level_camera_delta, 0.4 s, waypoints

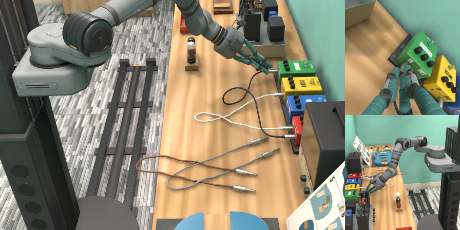R 278 836 1391, 79 62 -5, 61 -79 -5, 12. Base. Camera 884, -4 59 81, 100 6 0

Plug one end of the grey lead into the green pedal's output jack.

R484470476500500500511 B500500500
